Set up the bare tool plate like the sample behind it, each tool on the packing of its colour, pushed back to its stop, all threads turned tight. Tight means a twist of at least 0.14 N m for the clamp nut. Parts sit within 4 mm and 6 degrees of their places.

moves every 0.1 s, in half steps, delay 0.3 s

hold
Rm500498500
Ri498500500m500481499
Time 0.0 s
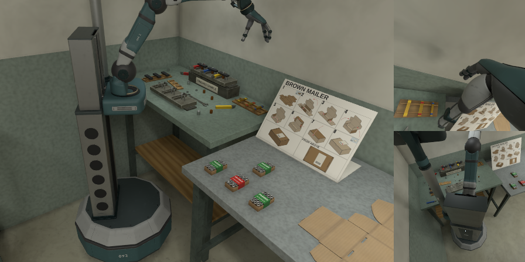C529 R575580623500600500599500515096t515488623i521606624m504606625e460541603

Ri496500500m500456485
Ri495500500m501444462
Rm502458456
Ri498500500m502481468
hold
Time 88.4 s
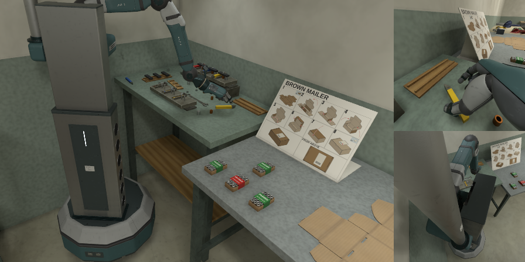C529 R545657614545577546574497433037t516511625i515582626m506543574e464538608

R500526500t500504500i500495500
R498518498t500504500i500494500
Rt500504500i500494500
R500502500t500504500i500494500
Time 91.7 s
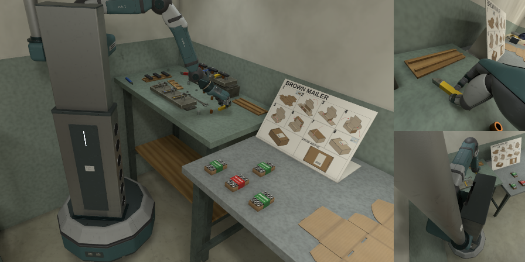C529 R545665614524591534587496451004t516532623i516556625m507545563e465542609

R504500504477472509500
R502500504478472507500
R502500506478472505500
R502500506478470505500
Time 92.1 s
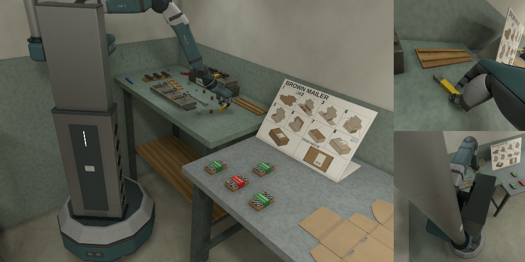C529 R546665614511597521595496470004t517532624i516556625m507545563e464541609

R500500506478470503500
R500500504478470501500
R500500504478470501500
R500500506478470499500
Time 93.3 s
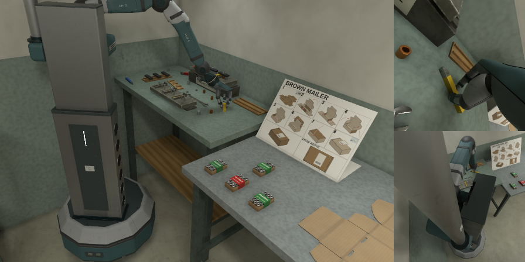C529 R545665615514596475594496535003t518532623i516556625m507545563e464540613

R496504504481480489500
R498504504485484491500
R498502502488488493500t497513496
R498502502490490495500
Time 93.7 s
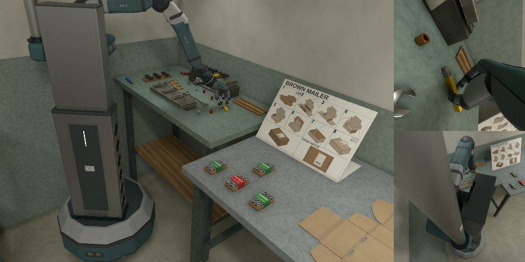C529 R545665615527589464585496552003t518532623i516556625m507545562e464541614

R498502500494494496500
hold
R500500500498498500500
hold
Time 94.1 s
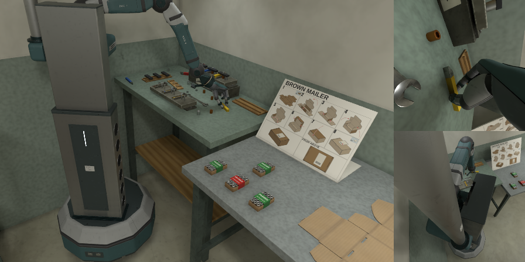C529 R545665616534585459580497560003t516532623i516556625m507545562e465541615

R500500500500500500500
hold
R500490500
R496478504
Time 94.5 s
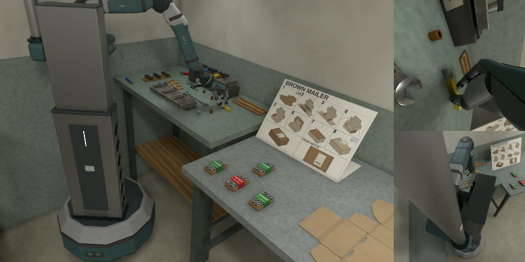C529 R545665616535584458579497561003t515532623i516556625m507545562e465541615

R483468519498496500500
R468468538498490500500t502513496
R454470559496486500500
R443474573496482500500
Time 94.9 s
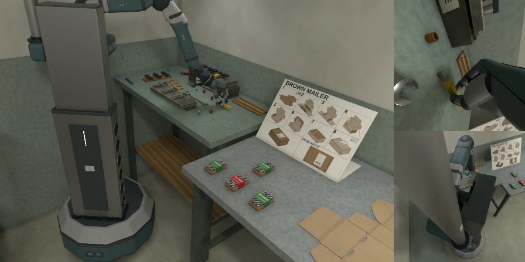C529 R544662616535584459579497561003t513532623i516556625m507545562e464539615

R437476578496480500500
R435476578496480500500
R435476578496480500500t503513496
R435478578496478498500
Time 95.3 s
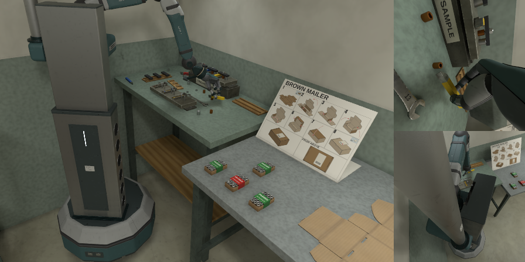C529 R534656629540583461572498570003t514532623i516556625m507545562e461530622

R435478580496478498500
R435476580496478500500
R435476580496476500500
R435478580496476498500
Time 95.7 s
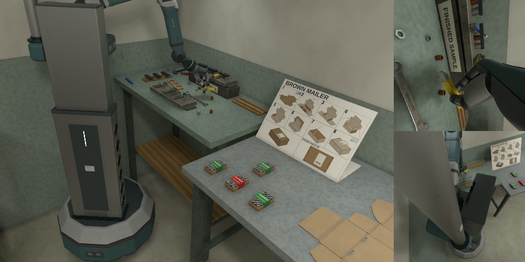C529 R520651646547581465560500580003t514532623i516556625m507545562e457523631

R435478580496476498500
R435478580496476500500
R435476580496474498500t503513496
R433478580496474498500
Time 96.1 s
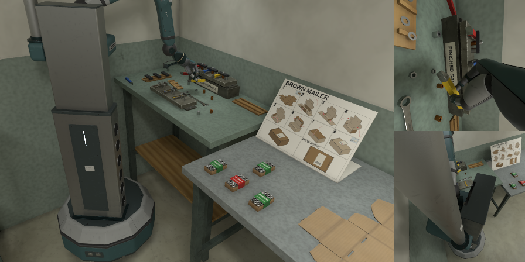C529 R507646663554579472545501589003t514532623i516556625m507545562e450516641

R433478578496474498500
R433478578498474498500
R435476578498474498500
R437478576498474498500
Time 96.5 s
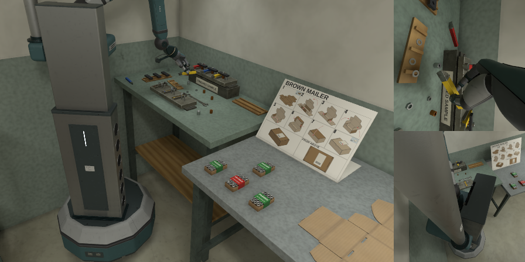C529 R493641680560578480527504596003t515532623i516556625m507545562e442511650

R441480570498476498500
R446482563498480498500
R457484553498484500500
R465488542498486500500
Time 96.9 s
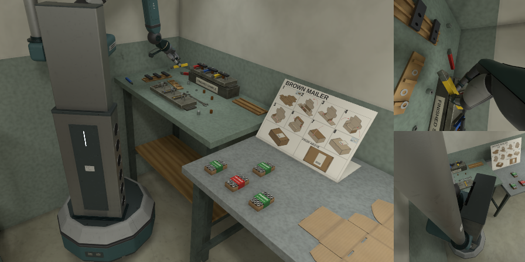C529 R480637696564576490509506599003t515532624i516556625m507545562e433507658

R474492528500490498500
R483494519500494498500
R491496511500496500500
hold
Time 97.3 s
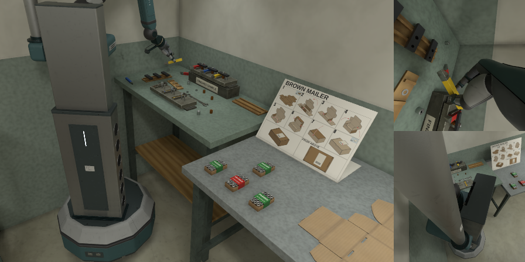C529 R472634706566575496497507600003t515532624i516556625m507545562e426504662

hold
hold
B501500496
Rt503514496i502488496 B503500486
B505500472
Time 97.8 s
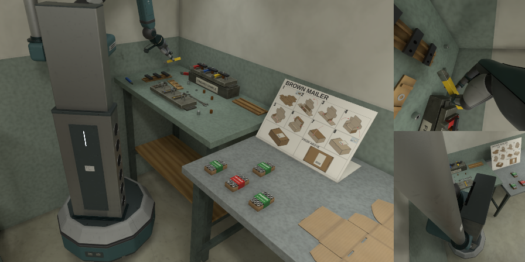C529 R470633708566575498495507600003t515532624i516556625m507545562e425504663

B508500457
R502500498 B511499444
B513499435
B514499430
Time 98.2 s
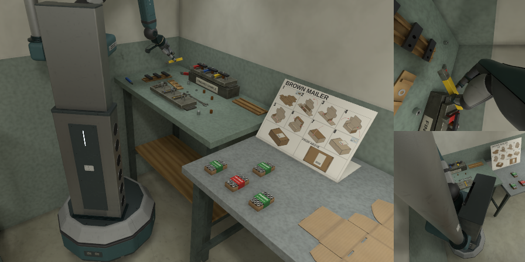C529 R475633705566575495499507600003t516532624i516556625m507545562e427504662

B514499427
R500498498 B514499427
B514499430
R500498498500500500500 B513499437
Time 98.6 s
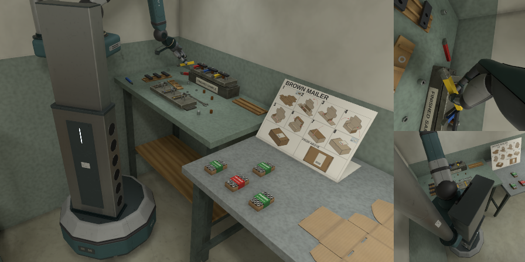C529 R494633691564575483518507598003t517533624i516557625m507545562e439504658

R500500500 B511499447
B508500458
R498498500 B505500472
B502500487
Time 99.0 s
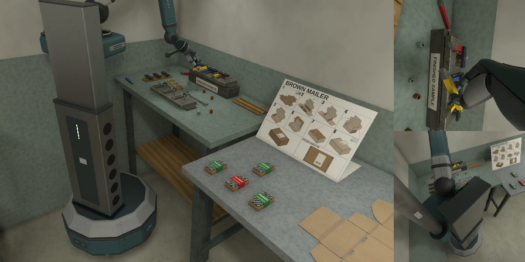C529 R512633671559575470538507592003t517533624i516557625m507545562e451504650

R498498502 B499500499
B494500508
Rt501512496 B488500515
B482499521
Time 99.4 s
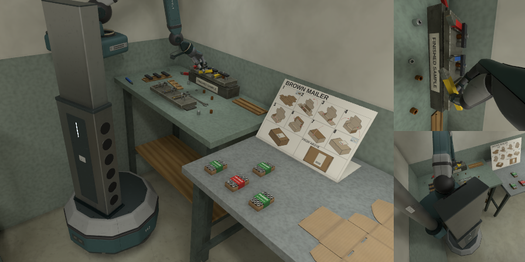C529 R518633662556575465546507589003t517533624i516556625m507545562e456504646

B478499527
R498498502 B473499532
B467499538
B462498544
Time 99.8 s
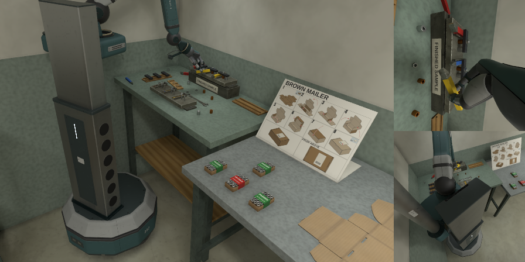C529 R514633663558575467542507590003t517532624i516556625m507545562e452504645

B458498550
R498498500500500500500 B454498555
B450497559
B446497565
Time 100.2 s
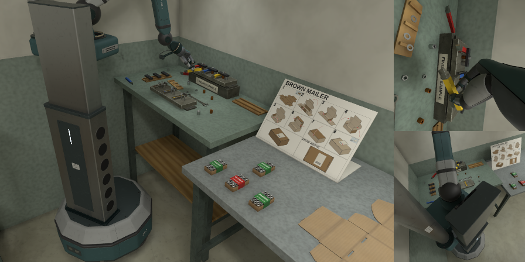C529 R500633666561575474532507595003t517532624i516556625m507545562e442504640

B443496568
B440496571
B437495575
R500500500 B434495577
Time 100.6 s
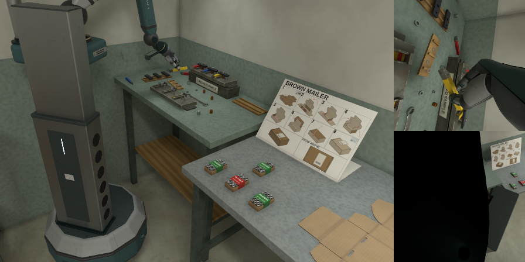C529 R479633667565575485514507599003t517532624i516556625m507545562e426504631

B432495580
Rt500513496i502487494 B431494581
B430494585
B429494584
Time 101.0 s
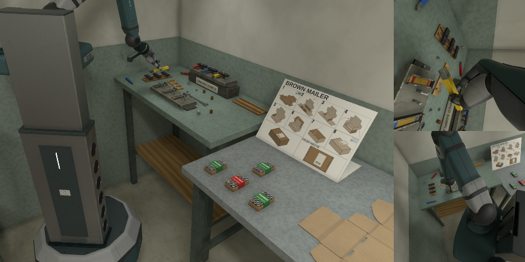C529 R452633663566575500492507599003t517532624i516556625m507545562e409504616

B428494584
B428494585
B428494584
B430494583
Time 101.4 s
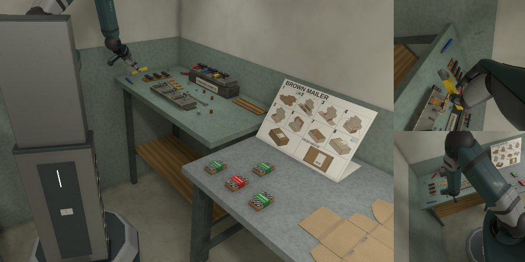C529 R424633650564575517467507594003t516532624i516556624m507545562e394504594

B431494582
B432494581
B434494577
B437494574
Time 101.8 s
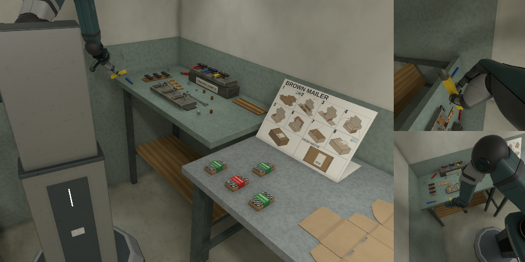C529 R401633631558575533444507583003t516532624i516556624m507545562e385504569

B439495570
B443495564
B446496560
B449496556
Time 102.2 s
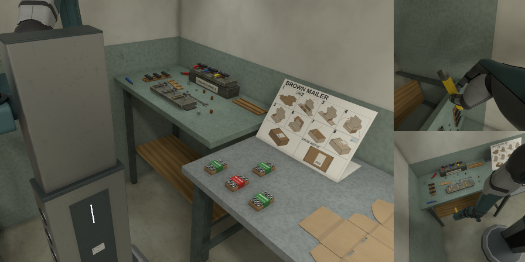C529 R382633608548575546426507566003t516532624i516556624m507545562e382504544

B453497550
B458497545
B463498539
R500500502 B467498533
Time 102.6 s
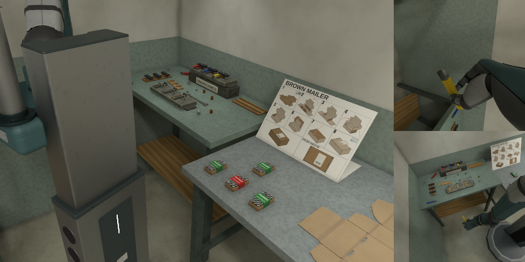C529 R372633586538575554414507550003t516532624i516556624m507545562e385504524

B472499527
B477499520
B482499515
R500500502 B488500510
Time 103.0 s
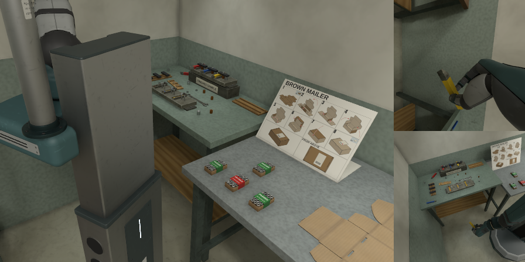C529 R368633570530575559408507537003t516532624i516556624m507545562e390504510

B493500506
B497500502
R498500500 B498500497
B497500488
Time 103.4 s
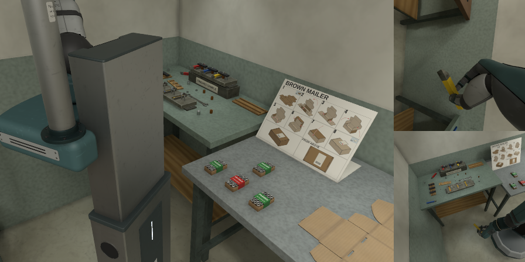C529 R368633563526575561406507532003t516532624i516556624m507545562e393504504

B495500479
B493500470
R502498500 B490500461
B488500452
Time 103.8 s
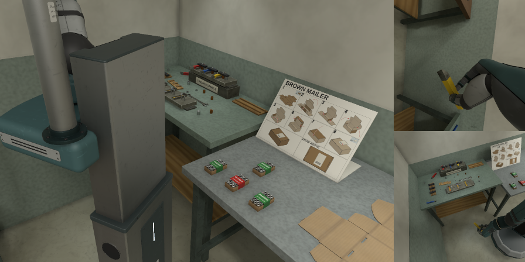C529 R371633563527575560406507533003t516532624i516556624m507545562e395504504

R502498500i502488496 B487500444
R502500500 B485501437
B483501431
B482501424
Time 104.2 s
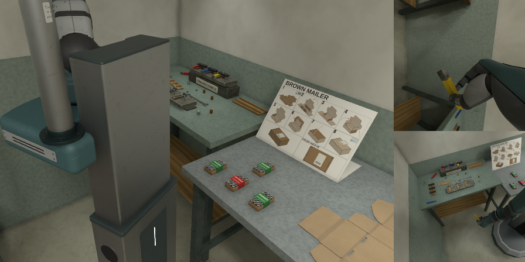C529 R388633568533575557410507543003t516532624i516556624m507545562e406504507

R502498498 B481501419
R502498500 B480502416
B479502413
B478502411
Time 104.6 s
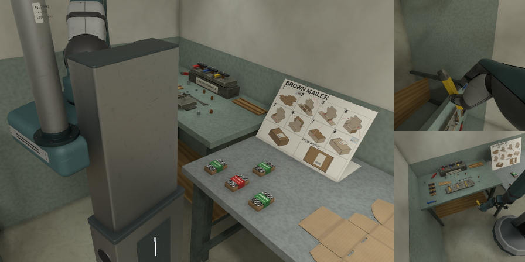C529 R419633572544575550420507559003t516532624i516556625m507545562e425504509

B478502410
B478502409
B478502411
B478502413
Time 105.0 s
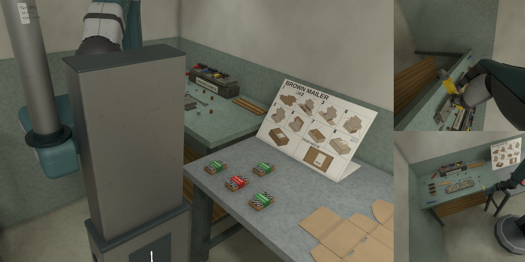C529 R459633569554575538436507576003t516532624i516556625m507545562e450504505

B479502416
B481502420
R500500500500500500500 B482502425
B483502431
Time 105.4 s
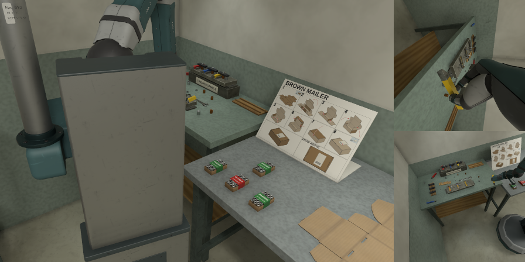C529 R500633555562575524457507590003t516532624i516556625m507545562e475504496

B484502438
R498498500 B486502444
B488501452
B489501461
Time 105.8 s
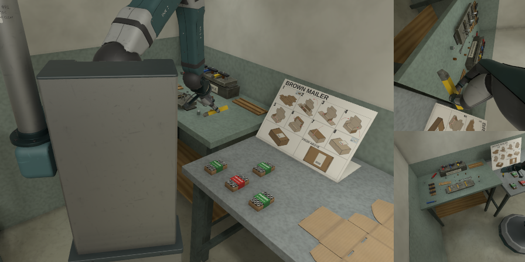C529 R531633536566575509478507597003t516532624i516556625m507545562e494504483

B491501469
B494501476
R498498500 B496501484
hold
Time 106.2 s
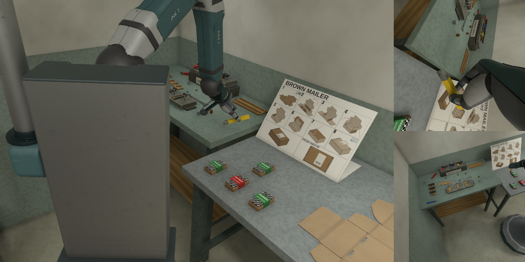C529 R549633519566575500492507599003t516532624i516556625m507545562e504504472

hold
R500500500
hold
hold
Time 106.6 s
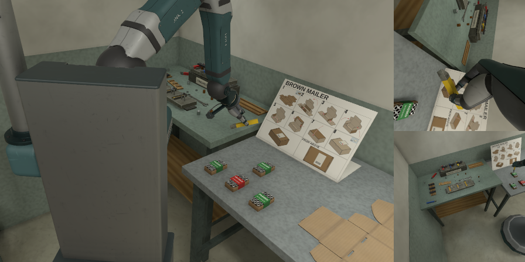C529 R554633512566575496498507600003t516532624i516556625m507545562e508504468

hold
R500488500
R498478504500498500500
R485474519500494500500
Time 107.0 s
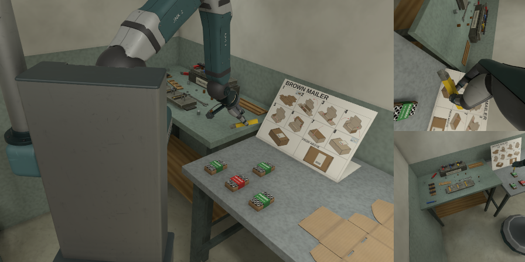C529 R554633512566575496497507600003t516532624i516556625m507545562e508504468

R470478538498488498500
R456492559498482496500
R449506575498478496500
R445514583498476496500
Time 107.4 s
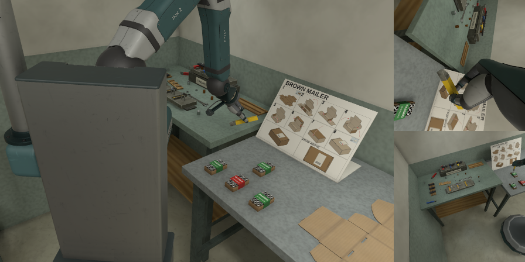C529 R553630514566575498496507600003t516532624i516556625m507545562e505501467

R441514584498476496500
R439514584498476496500
R439514584500478496500
R439514584500478496500
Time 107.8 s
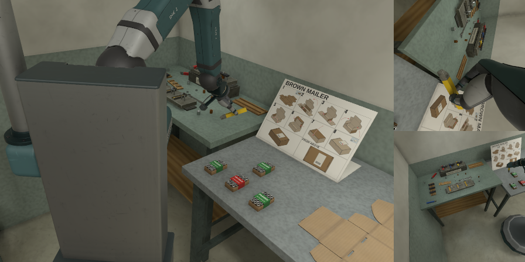C529 R543630529568573507481509598003t516532624i516556625m507545562e500503474

R439512584500478496500
R439514582498478496500
R439514584500480496500
R439514584500480496500
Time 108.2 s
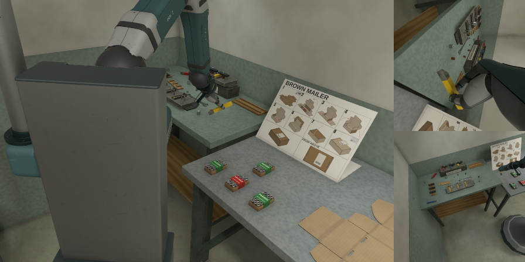C529 R531633547569571517465511593003t516532624i516556625m507545562e493508482

R439514582500480494500
R439514582500480494500t502513496
R439514584500482496500
R439512582500484496500
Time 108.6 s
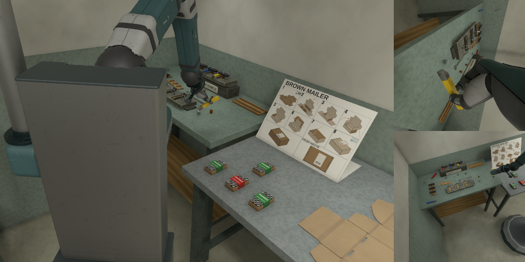C529 R519636565568568527452513587003t516532624i516556625m507545562e487515489

R439512582500484496500
R439514582502484494500
R441514582502484494500
R441514580500486496500
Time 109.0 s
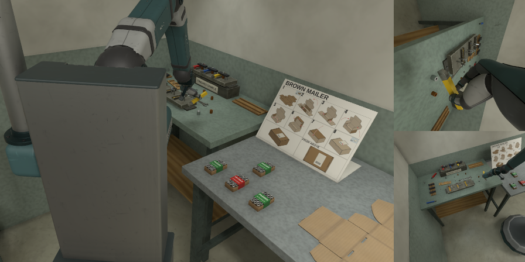C529 R507639583566566536441516580003t516532624i516556625m507545562e480524495

R443512579500486496500
R445512573502486496500
R452510565502488496500
R461508552502492496500
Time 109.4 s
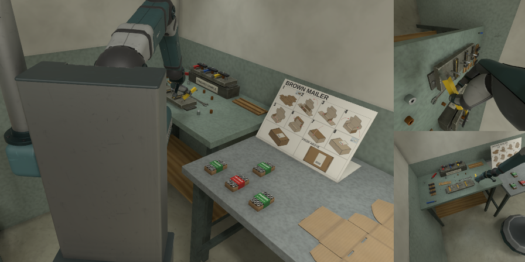C529 R495643601564563543433518572003t516532624i516556625m507545562e474537500

R469506540502494498500
R476504529500496498500
R485502519500496498500
R491500509
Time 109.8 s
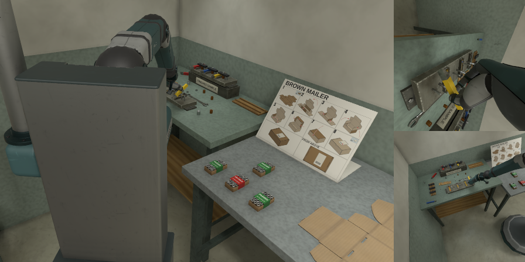C529 R485645616562561549428519567003t516532624i516556625m507545562e469551503

hold
hold
hold
R495498510496502504500
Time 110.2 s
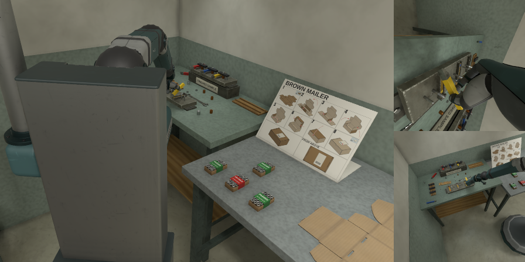C529 R482646620561561551427520565003t516532624i516556625m507545562e468558503

R491498517494504508500
R491508517492504507500
R491516513494504506500
R494522508496502504500
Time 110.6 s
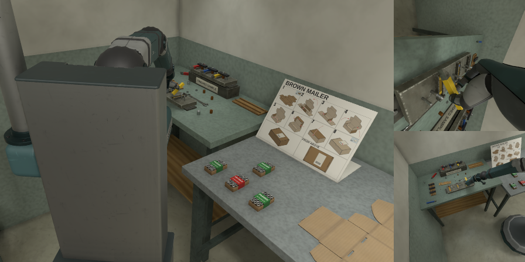C529 R481646622561563549427520565003t516532624i516556625m507545562e467559503

R498524502
R500520498e499564480
R500512496e499550484
R500504498502500500500
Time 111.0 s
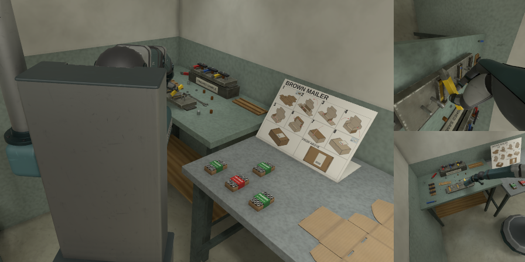C529 R479650624559567545428520566003t516532624i516556625m507545562e467574501

hold
R500500500
hold
hold
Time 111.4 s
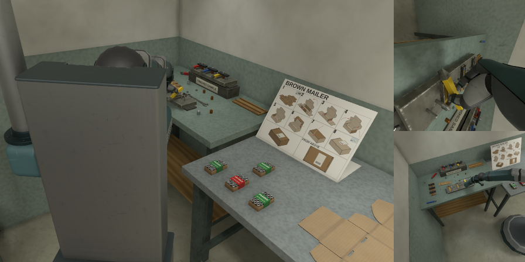C529 R479652623559567545428520566003t516532624i516556625m507545562e466585498

hold
R502498504504500498500e501448516
R502498500508500499500
R500494496508500499500
R500496496506500498500
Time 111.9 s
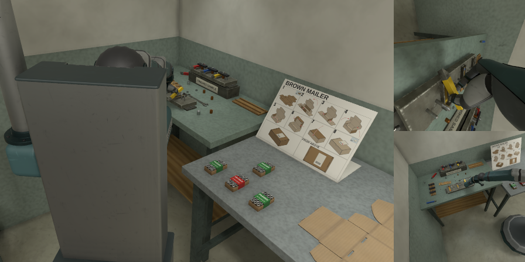C529 R479652623559566545428520566003t516532624i516556625m507545562e466585498

R498498500
hold
R498500502504500498500
R498498500510498499500
